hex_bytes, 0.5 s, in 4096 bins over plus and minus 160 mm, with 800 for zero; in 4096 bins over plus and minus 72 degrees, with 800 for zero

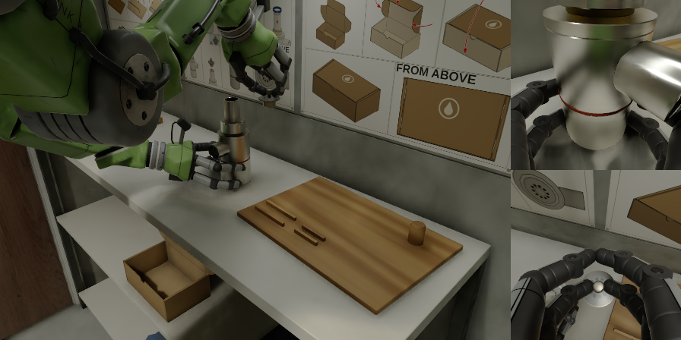R 23 206 781, 34 75 58, 87 -1 -50, 0, tips 18 -7 146, 18 7 145, -18 15 147, -18 -10 147. L -57 394 803, 95 27 17, 17 0 -99, 56, tips 18 37 146, 18 -35 146, -18 -36 146, -18 38 146. Base. Camera 426, -1 45 89, 100 3 0

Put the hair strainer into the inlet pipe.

8ED4497C989782E751FFF8008008008008008008008008008008008007FF7FC7FD800800800ACB800800800800800800800800800800800800800800800
